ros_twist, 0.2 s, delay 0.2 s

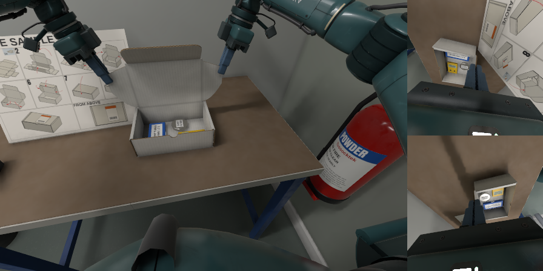R 598 -171 984, 1 33 -94, -100 3 -1, 2. L 608 158 982, -1 -33 -95, 100 -3 0, 2. Base. Head -11 45. Camera 109 -16 1205, 70 -14 -70, -20 -98 0

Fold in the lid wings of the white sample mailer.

right_twist: {linear: {x: -0.045, y: 0.007, z: 0.000}, angular: {x: 0.00, y: -0.03, z: -0.70}}
right_gripper: {position: 0.004}
left_twist: {linear: {x: -0.050, y: -0.004, z: 0.000}, angular: {x: 0.00, y: -0.03, z: 0.69}}
left_gripper: {position: 0.005}
cmd_vel: {linear: {x: 0.000, y: 0.000}, angular: {z: 0.00}}
head: {pan: 0.00, tilt: 0.00}
